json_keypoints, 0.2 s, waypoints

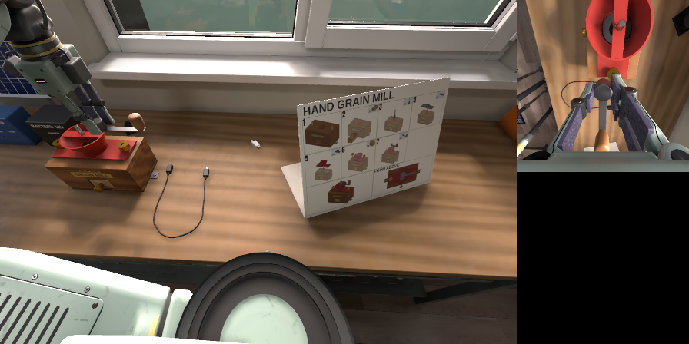R 592 391 1031, -1 -1 -100, 100 3 -1, 24. Base. Camera 231 4 1341, 61 4 -79, 6 -100 0
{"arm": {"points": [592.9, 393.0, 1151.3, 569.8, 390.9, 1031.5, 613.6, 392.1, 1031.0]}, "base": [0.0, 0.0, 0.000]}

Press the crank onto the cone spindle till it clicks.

{"arm": {"points": [605.1, 440.0, 1161.2, 589.7, 439.9, 1041.3, 620.1, 440.2, 1041.2]}, "base": [-0.3, -0.6, 0.000]}
